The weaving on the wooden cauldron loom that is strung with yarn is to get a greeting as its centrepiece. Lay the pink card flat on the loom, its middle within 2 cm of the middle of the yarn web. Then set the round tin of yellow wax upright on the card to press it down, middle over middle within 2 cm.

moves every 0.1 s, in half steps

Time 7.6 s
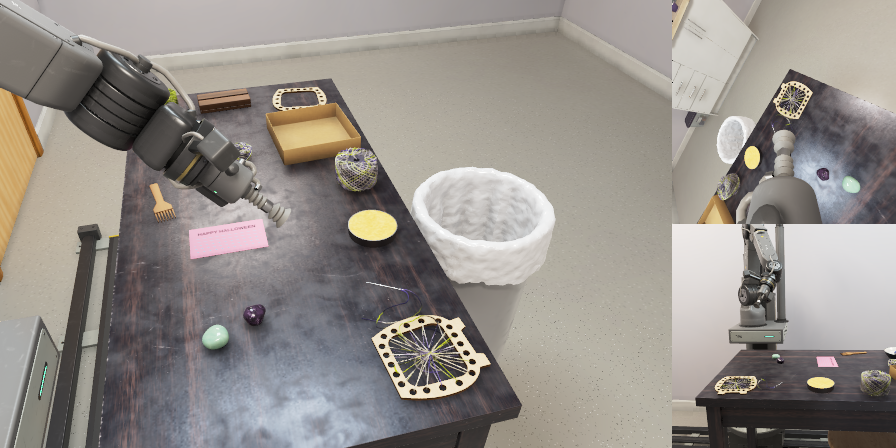C539 R484588362575566492458537417040e398499321

hold
B500504500
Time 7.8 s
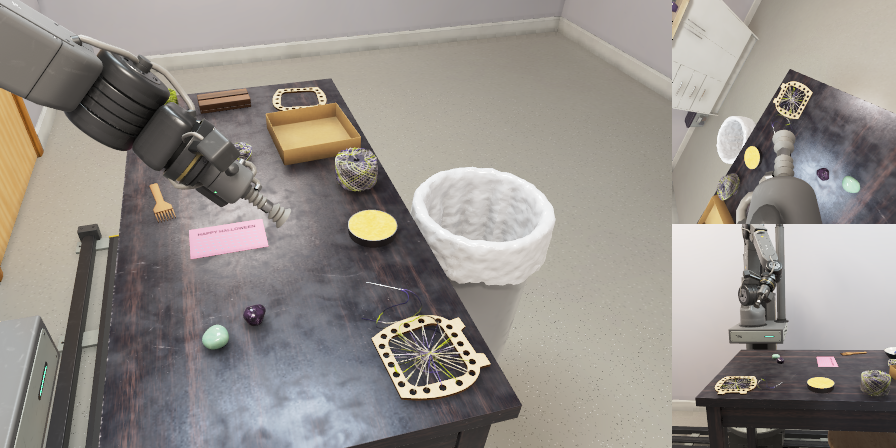C539 R484588362575566492458537417040e398499321

B500516500
B500531500
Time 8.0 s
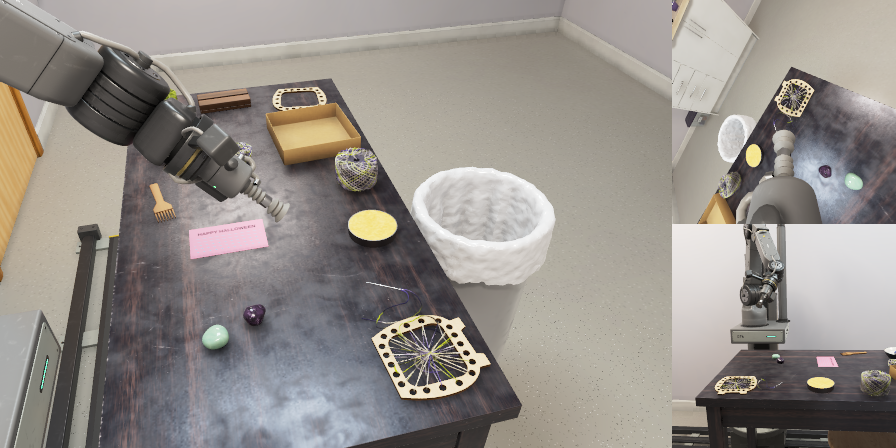C539 R483588366575566492458538417040e397499324

B500544500
B499552500
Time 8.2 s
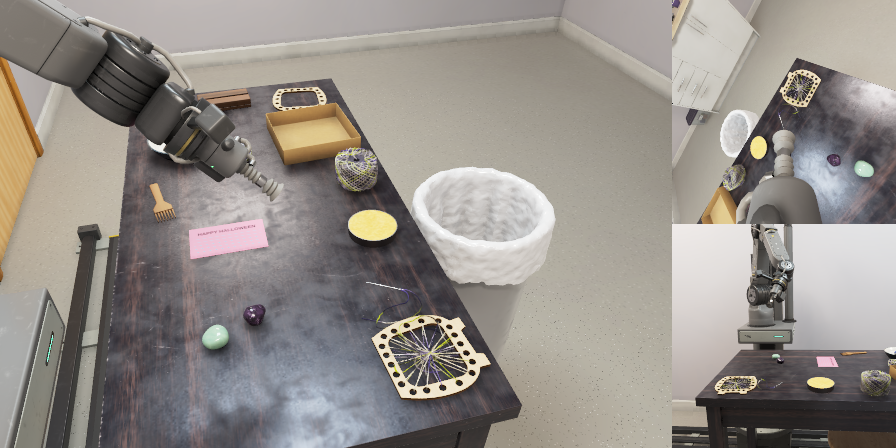C539 R481588377575566492458537417040e395499333

B499555500
B500554499
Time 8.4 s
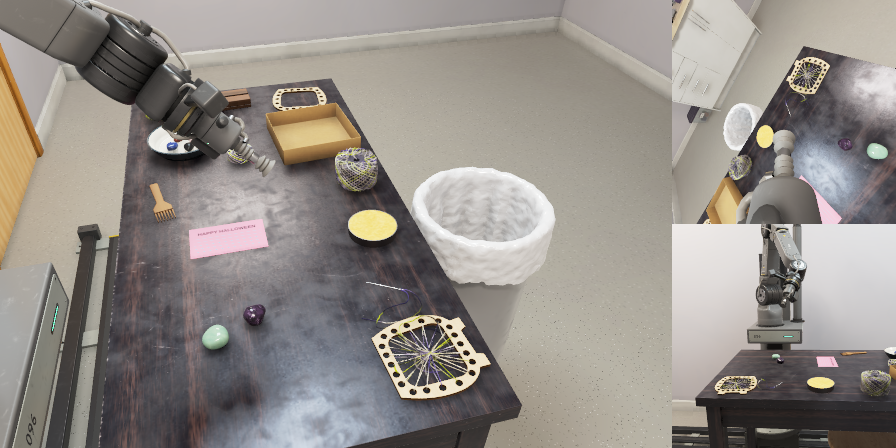C539 R478588389575566492458537417040e392499345

B500548499
B500537500
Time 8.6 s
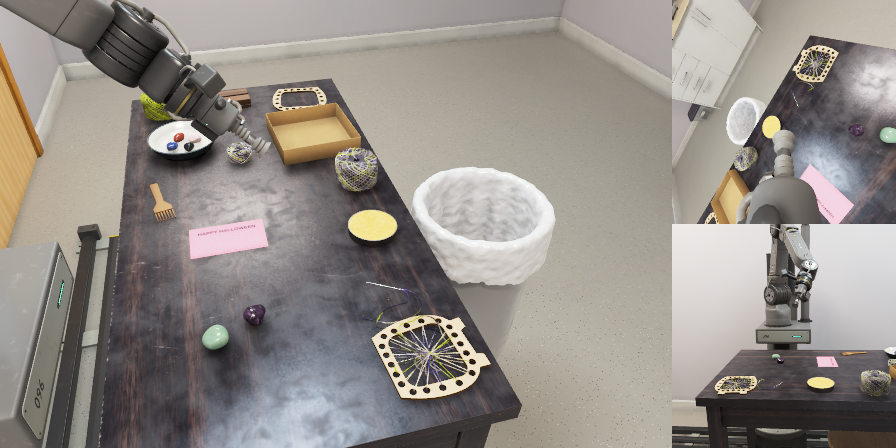C539 R475588399575566492458537417040e389499356

B500522500
B499508500
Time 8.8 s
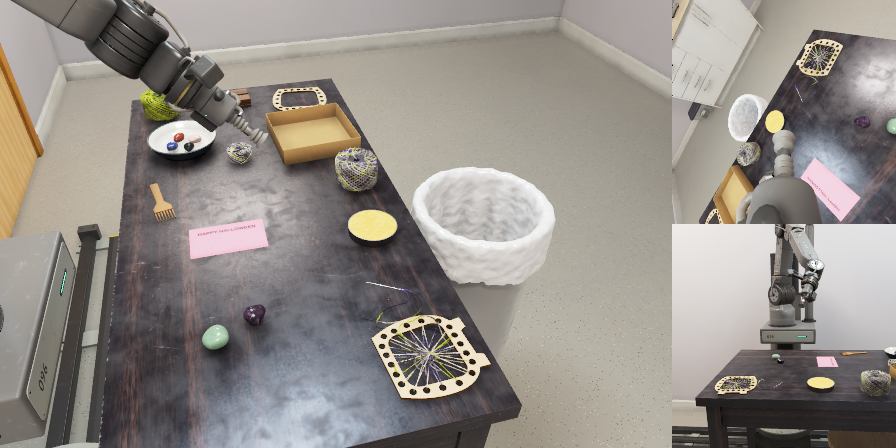C539 R475588403575566492458537417040e388499362

hold
hold
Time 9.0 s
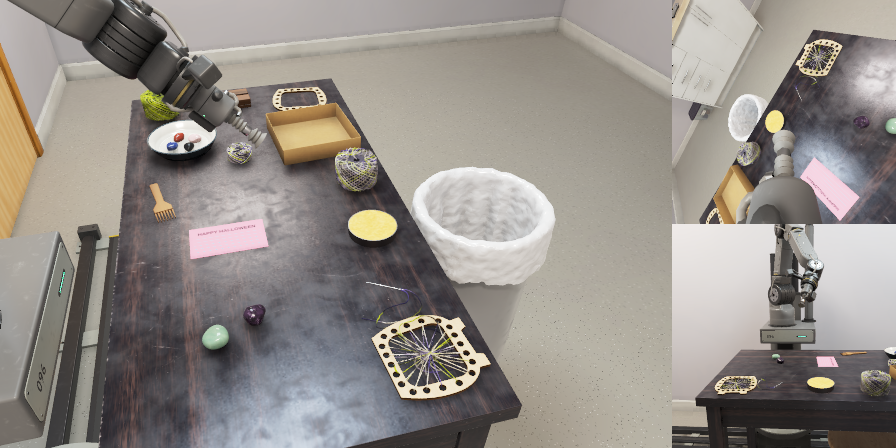C539 R474588403575566492458537417040e388499362

hold
hold
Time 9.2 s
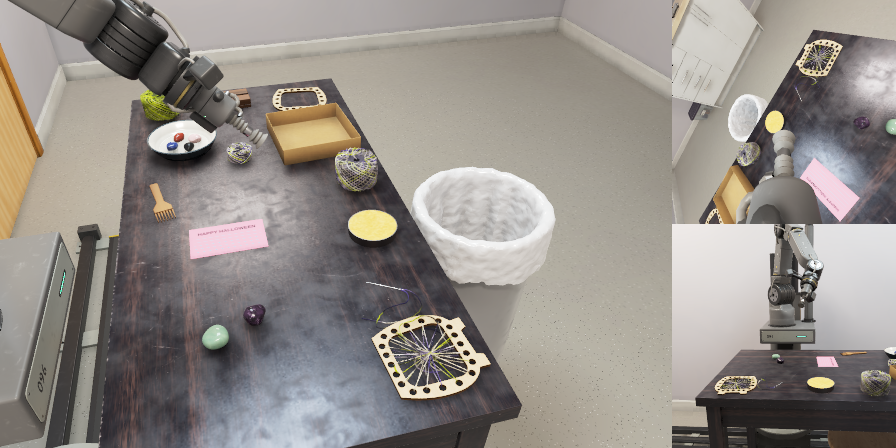C539 R474588403575566492458537417040e388499361

hold
R498502502498498502500
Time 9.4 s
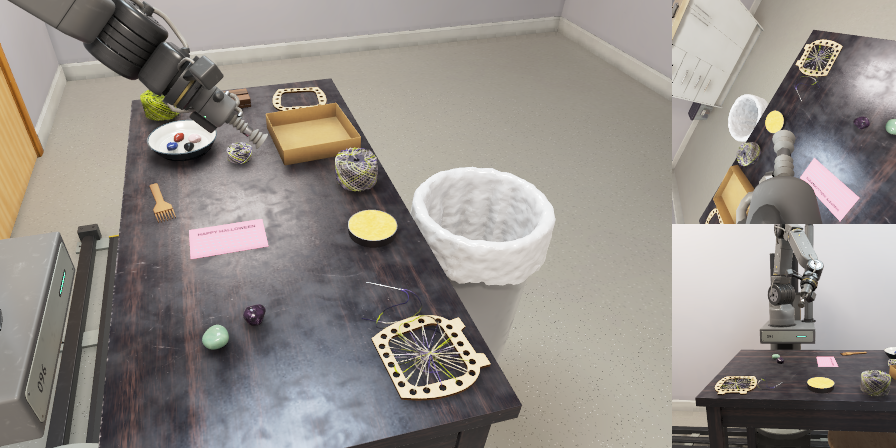C539 R474588403575566492458537417040e388499361

R491514509493490511500
R484530518488482521500
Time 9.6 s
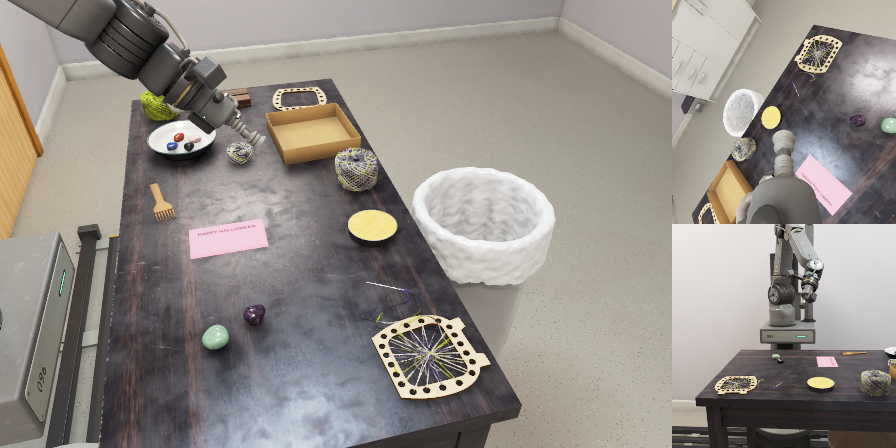C539 R473590404571570493461532414040e388499362

R476546524486478525500
R469558531486476523500
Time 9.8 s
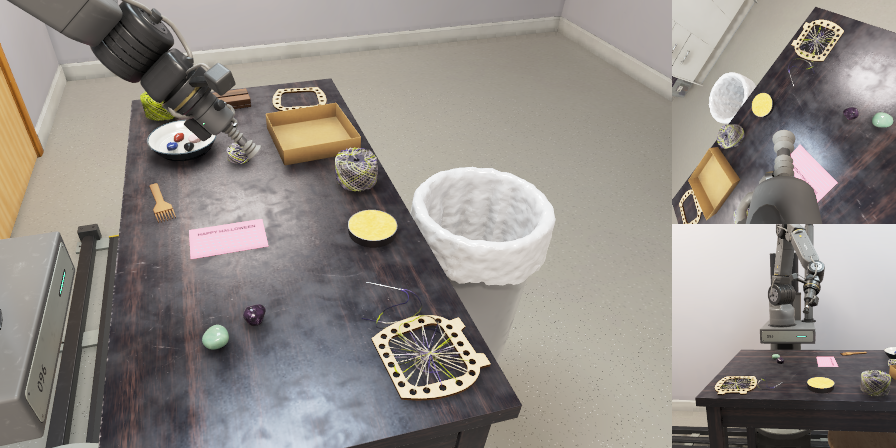C539 R471594406566575495464525410040e389500364

R465562533490476521500
R465564535494474521500
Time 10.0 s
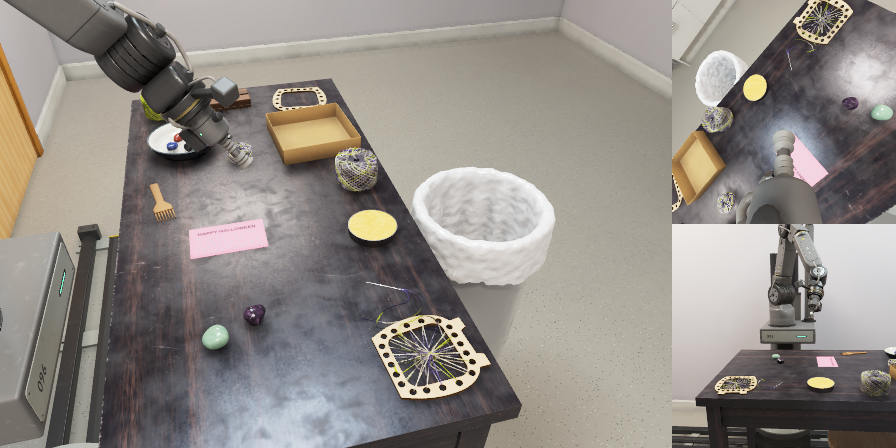C539 R466603411559581498473518405040e391501368

R467564533496472520500
R467564531494472521500
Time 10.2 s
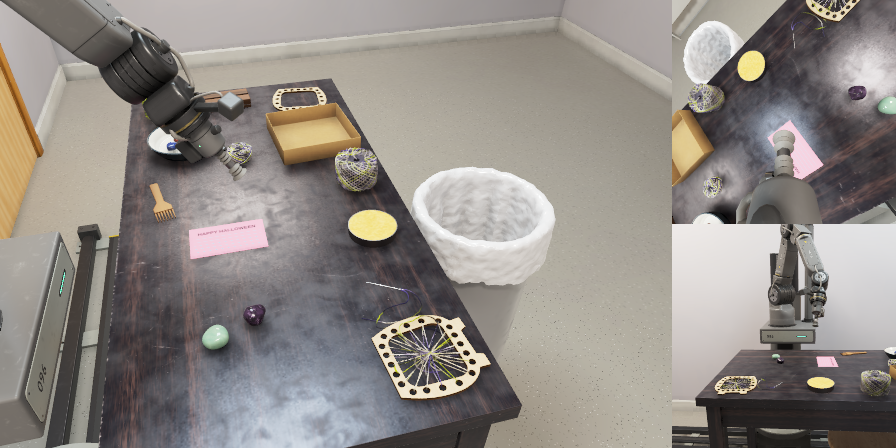C539 R462610415552585503482514403040e394502372

R469566531492472521500
R471568531492472521500
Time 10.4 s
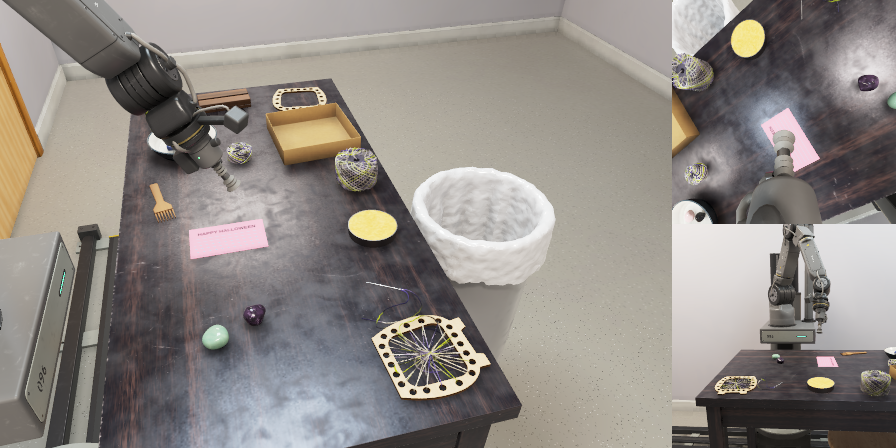C539 R459618418545589505492510401040e397504376

R472564527490472521500
R476560524488472521500
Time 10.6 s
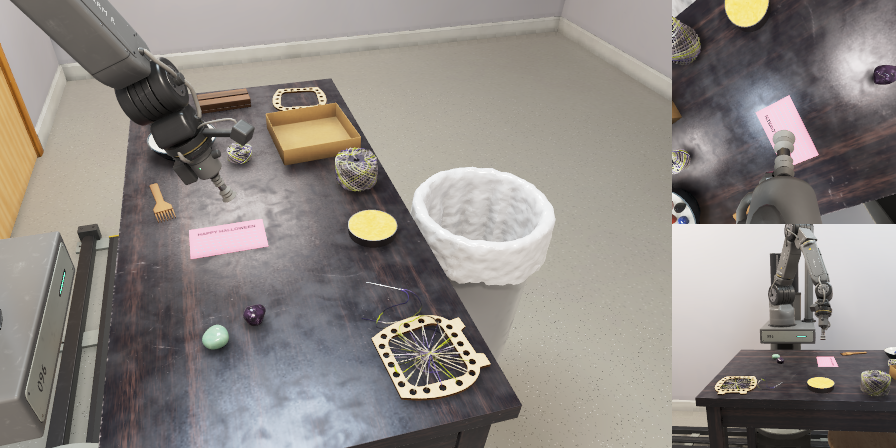C539 R457623421539592506500506400040e402507380

R482554520488472521500
R485544513490474519500
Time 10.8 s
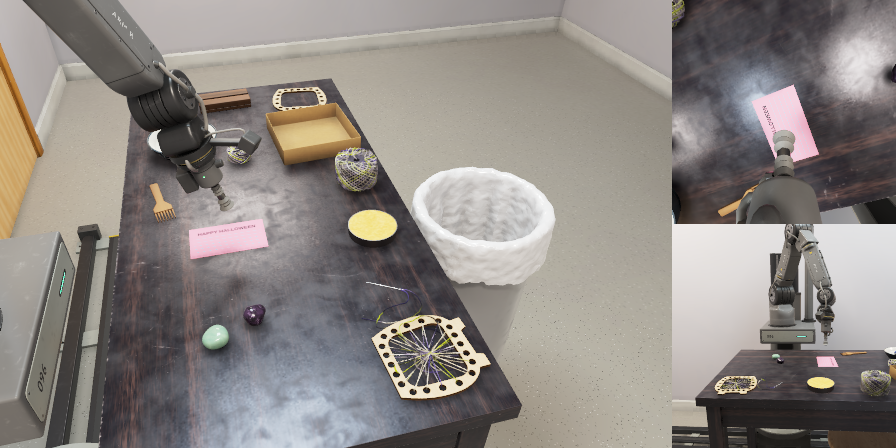C539 R455629423531595505510502401040e408510382

R491532507495484512500
R494522505
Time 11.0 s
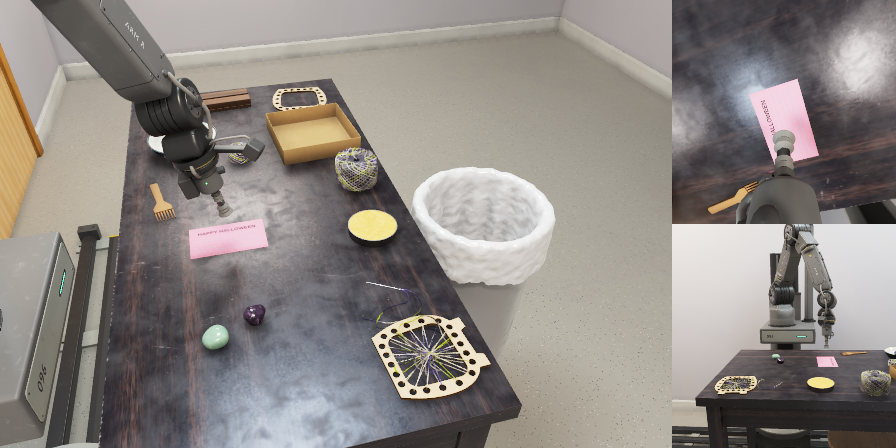C539 R453634424525597505517500401040e412512383

hold
R498502500
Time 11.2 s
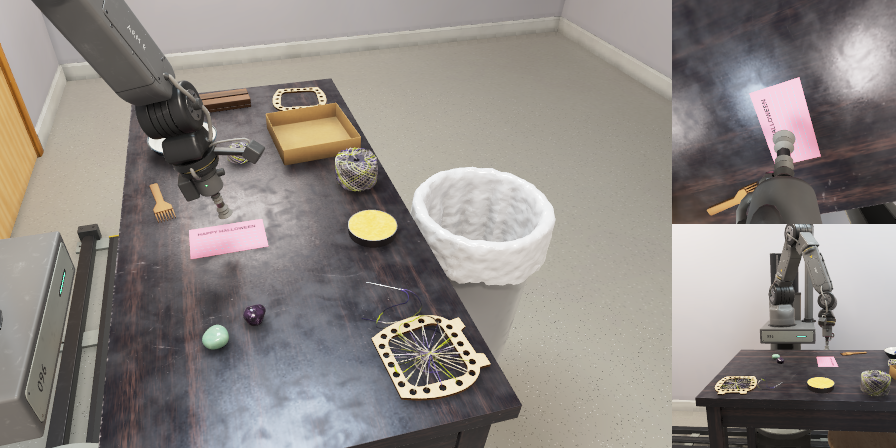C539 R453634424525597505517500401040e413513383

R500500500
hold
R500504500498500502500
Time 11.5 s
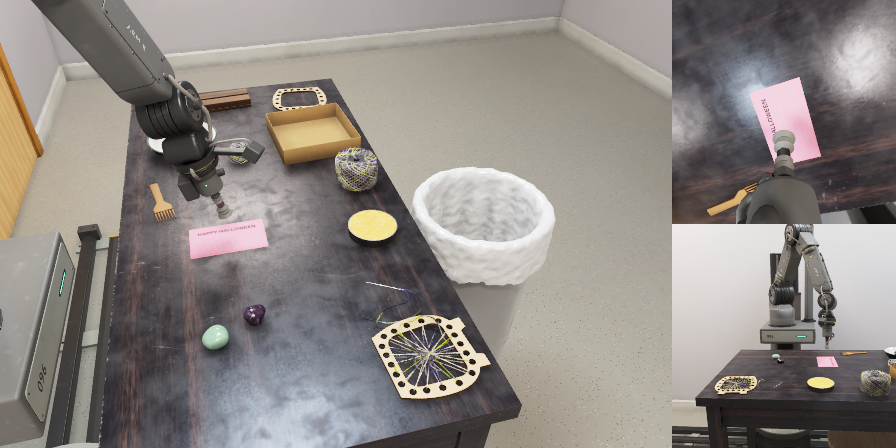C539 R453634424525597505517500401040e413513384

R498524498495500514500
R496544498495500529460
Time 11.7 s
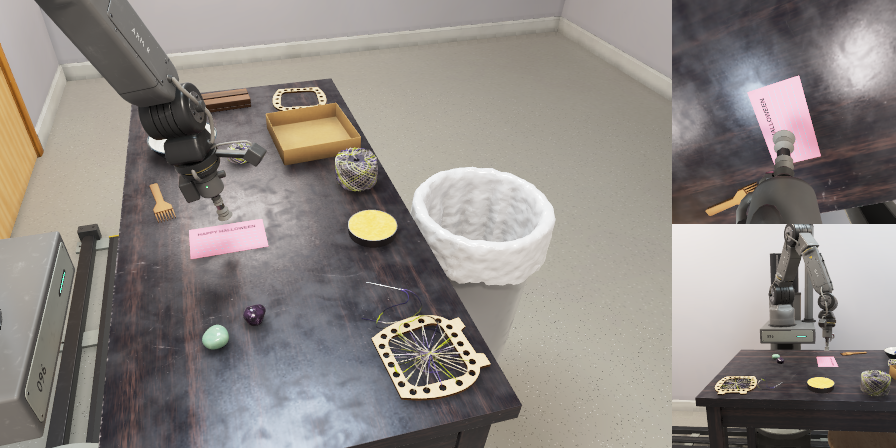C539 R453637424521598503517499401040e416515383

R498550500495500535500
R498546500495500531500
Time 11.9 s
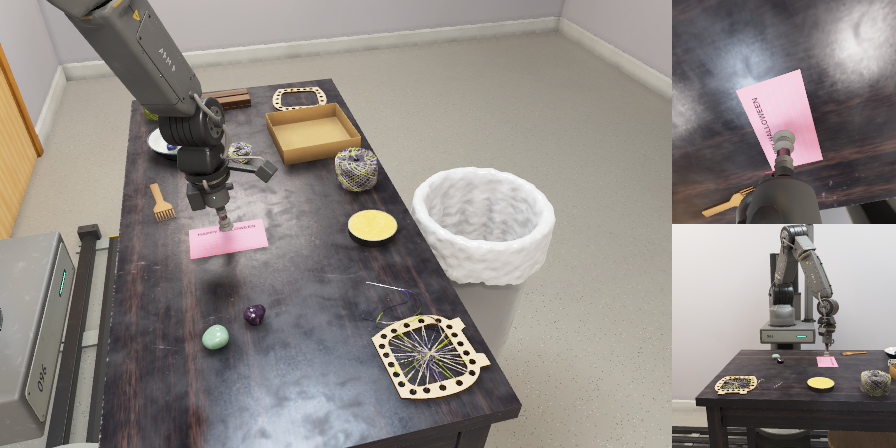C539 R452642424508600501517500401040e425520381

R498534500497500516500
R498522500501500506500
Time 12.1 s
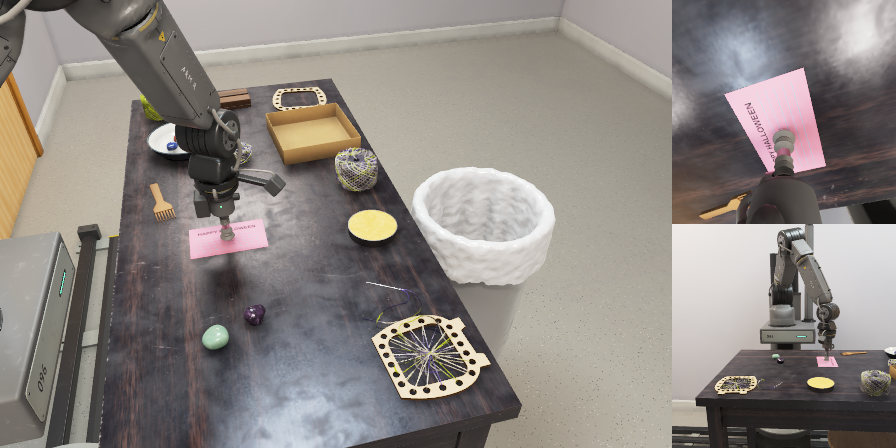C539 R452646424501600500517499401000e431524381

R500512500
R502502500
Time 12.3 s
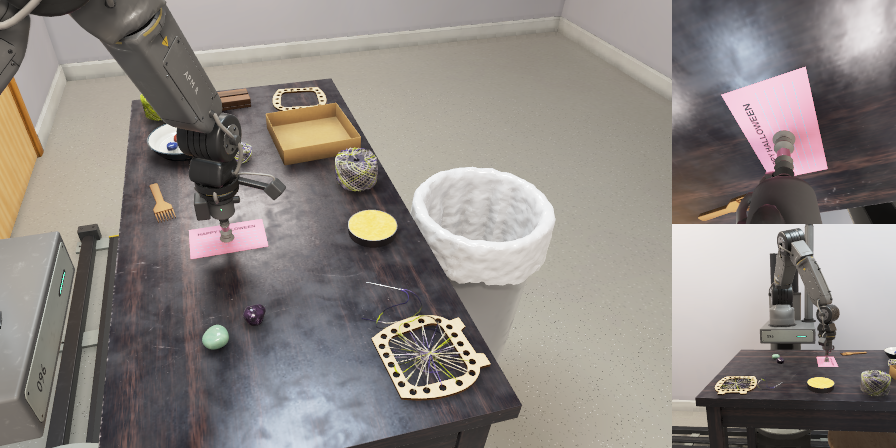C539 R452647424500600500517500401000e431525381

R502488500
R500466500
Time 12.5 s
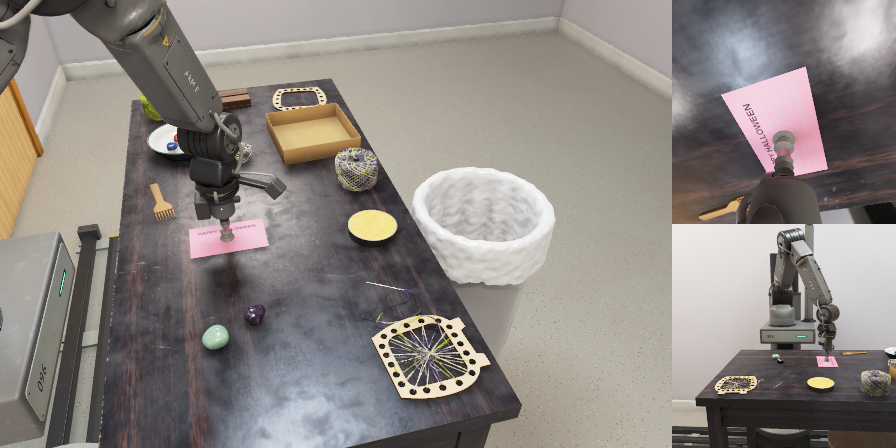C539 R452646424500600500517500401000e431524380

R500442500
R500434500
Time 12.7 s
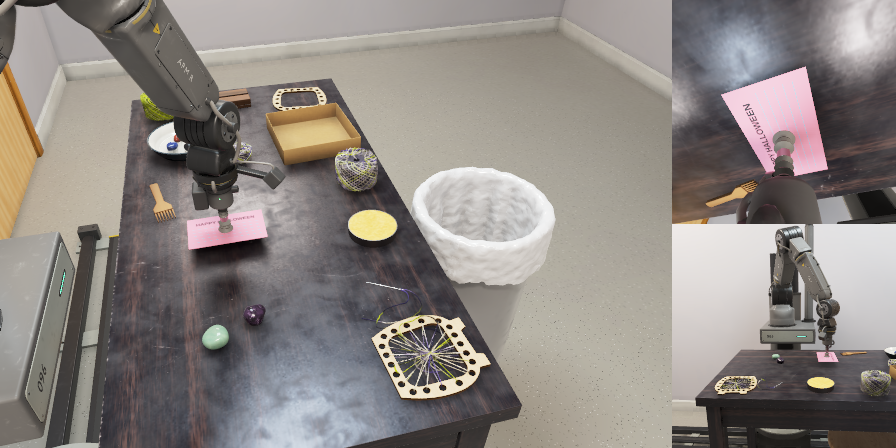C539 R452640424500600500517500401000e429521377

R500458498
R500486500
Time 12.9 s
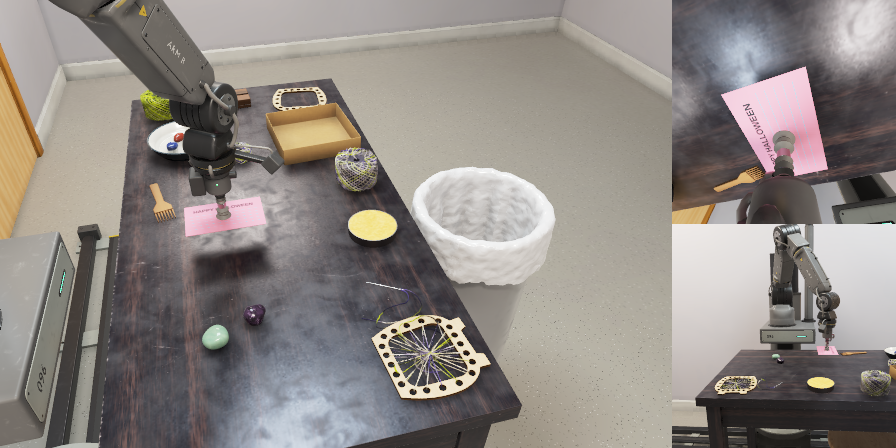C539 R452635424500600500517500401000e426518375

hold
hold
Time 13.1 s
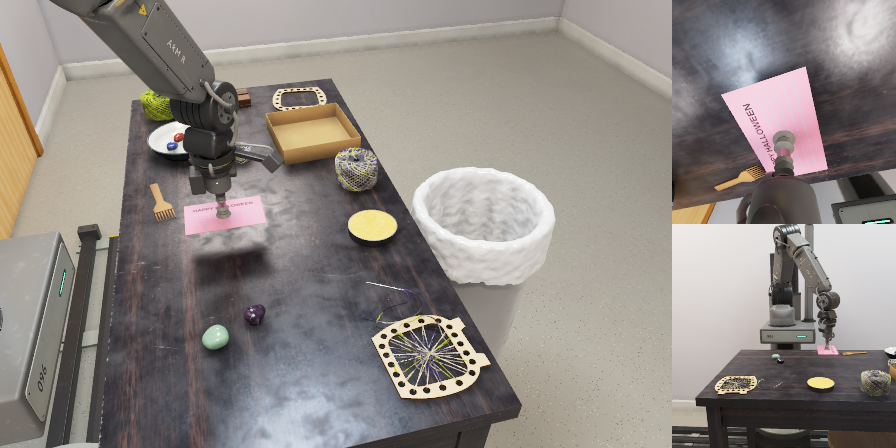C539 R452634424500600500517500401000e426518375

R517480486504514496500
R536462473507530491500
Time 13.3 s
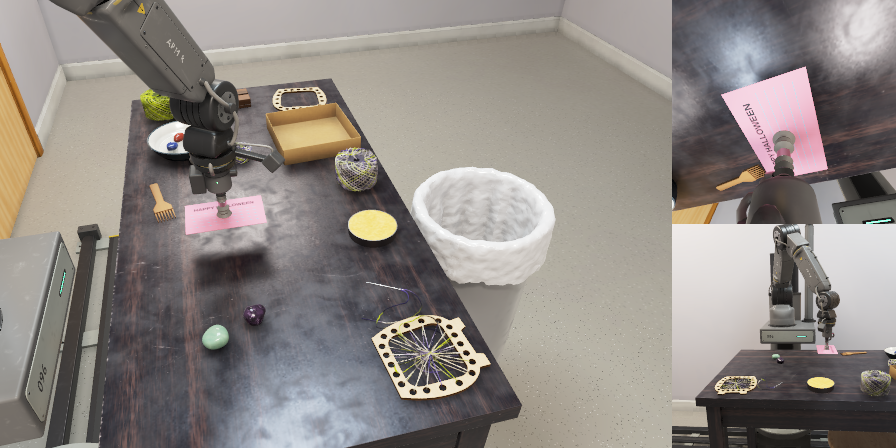C539 R454633423501600501513501401000e425516373

R550462457509536491500
R564472450509534491500
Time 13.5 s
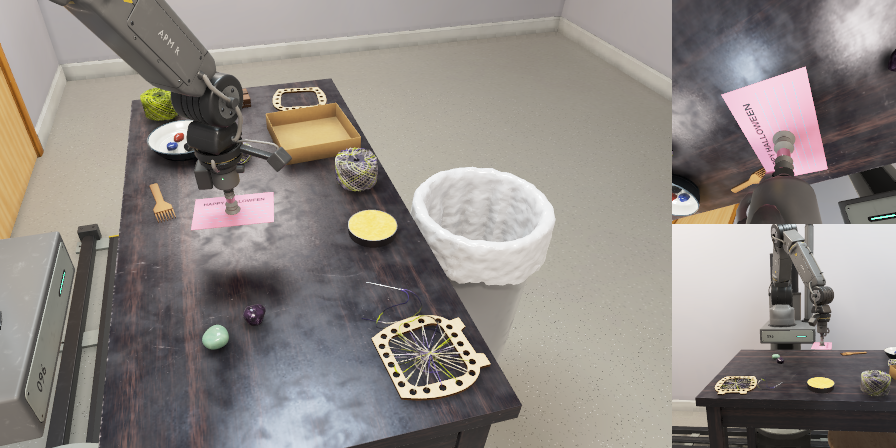C539 R459628419505600504499504400000e423513369

R569478444509534491500
R571482443509534491500
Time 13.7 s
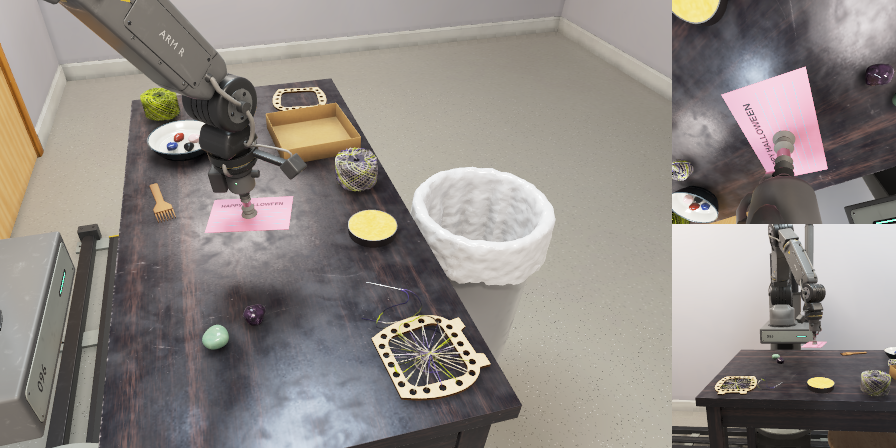C539 R467626412509599507486508401000e422512365

R573488443509534491500
R575490441511534491500
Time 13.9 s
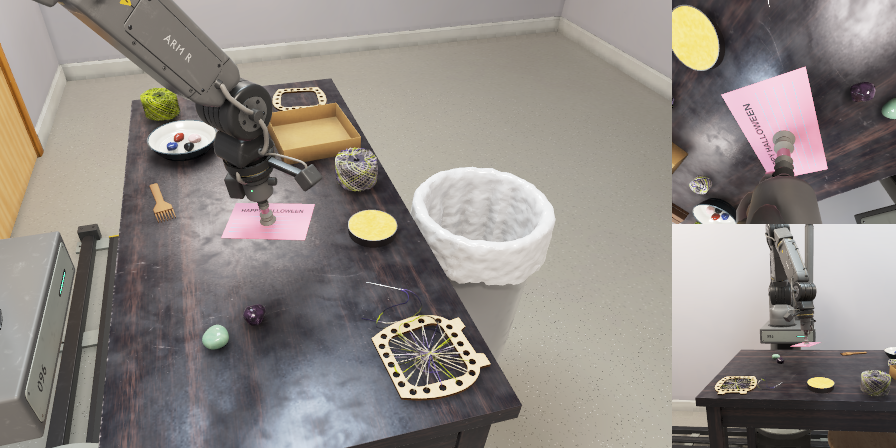C539 R475624406513599509473513404000e423512362

R573494441511534491500
R573496441509534491500
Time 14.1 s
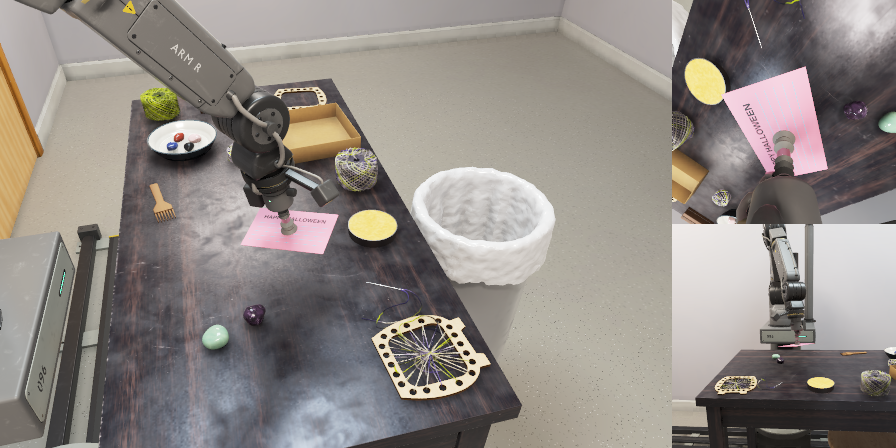C539 R483623399518598512462518409000e424512359

R573500443506534495500
R571502441502534500500
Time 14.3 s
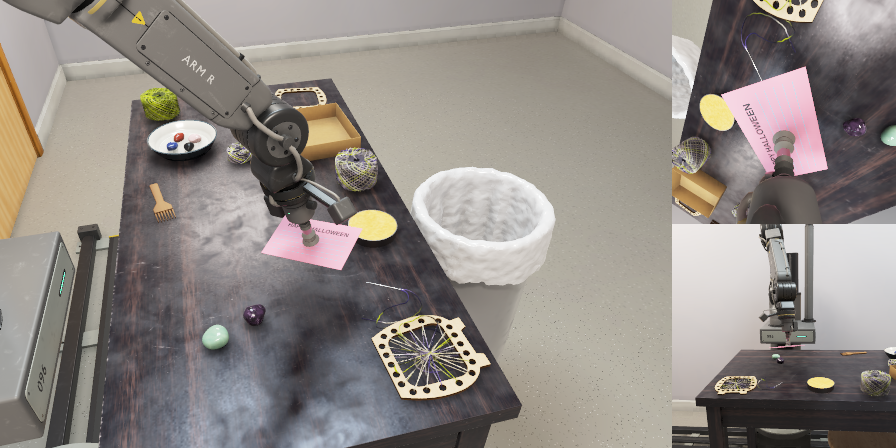C539 R492623393521597511450521416000e427514357

R571506441500534504500e532524497
R573510441499536510500
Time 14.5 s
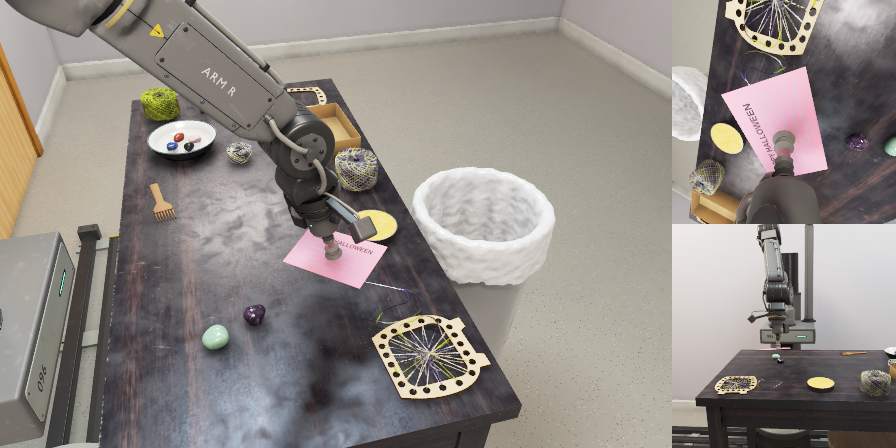C539 R499624386521597509439520423000e430516356

R571516443499534512500
R571520443499534512500
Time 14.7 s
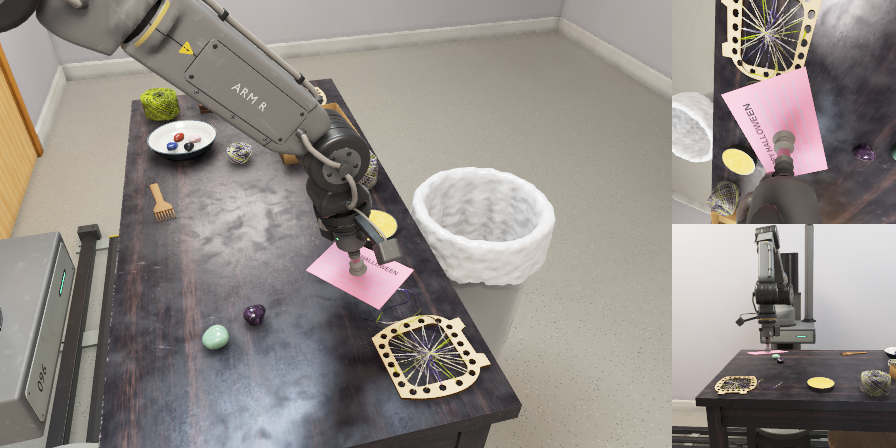C539 R508626380517598506428517432000e436521355

R569526446499534512500
R568534448499534512500
